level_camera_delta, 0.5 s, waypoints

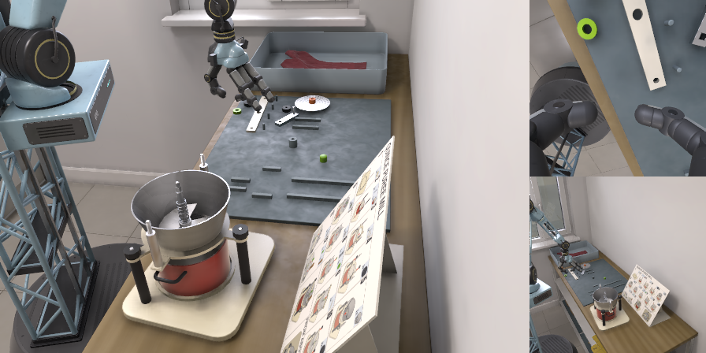R -141 606 1327, -1 100 -2, 82 0 -57, 38, tips 0 -33 158, 30 124 157, 0 28 160, -30 121 160. Base. Camera 711, -4 56 83, 100 7 0

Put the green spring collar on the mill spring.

R507552589502478500497t500503500i500501500m500500500r500504497 B500500500
